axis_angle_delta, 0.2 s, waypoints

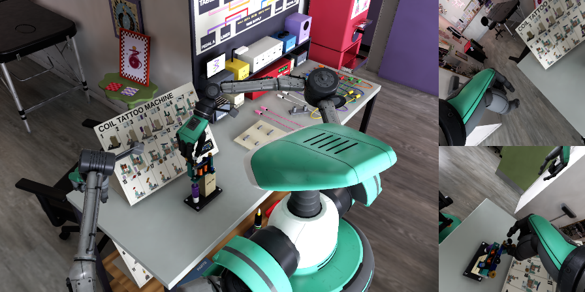R 465 -72 1109, -2 4 -100, -2 100 4, 9, tips 9 30 124, 22 63 126, 7 45 72, -10 41 65, -21 40 57. L 471 258 1200, 0 0 -100, -98 17 0, 10, tips 15 -29 124, 15 -64 126, 7 -44 74, -10 -40 66, -21 -39 59. Base. Camera -223 566 1950, 51 -56 -65, -74 -67 0

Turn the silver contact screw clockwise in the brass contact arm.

right position: 0.0 0.0 0.1; rotation: -0.12 -0.15 -0.98 0.8; gripper: 0.0; thumb: -0.7 0.7 0.0; index: 0.7 -0.7 0.0; middle: 0.0 0.0 -0.1; ring: 0.0 0.0 -0.1; little: -0.1 0.0 -0.1
left position: 0.0 0.0 0.0; gripper: 1.0; thumb: 0.0 0.0 0.0; index: 0.0 0.0 0.0; middle: -0.1 0.1 0.0; ring: 0.0 -0.1 0.0; little: 0.0 0.0 0.0
base: 0.0 0.0 0.0
